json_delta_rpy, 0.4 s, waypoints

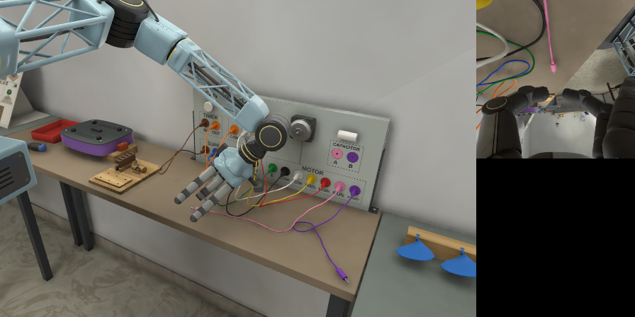R 577 -229 72, -9 66 -74, -99 0 12, 22, tips 0 -24 158, 30 123 159, 0 22 160, -30 125 157. Camera -171 -590 601, 84 29 -45, 34 -94 2

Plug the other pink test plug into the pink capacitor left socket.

{"arm": {"position": {"x": -2.1, "y": 3.7, "z": -68.2}, "rotation": {"roll": 0.8, "pitch": -0.3, "yaw": 12.0}, "thumb": {"thumb_x": 0.0, "thumb_y": 0.2, "thumb_z": 0.3}, "index": {"index_x": 0.0, "index_y": 2.7, "index_z": -2.7}, "middle": {"middle_x": 0.0, "middle_y": -0.4, "middle_z": 0.6}, "ring": {"ring_x": 0.0, "ring_y": 0.1, "ring_z": -0.1}}}
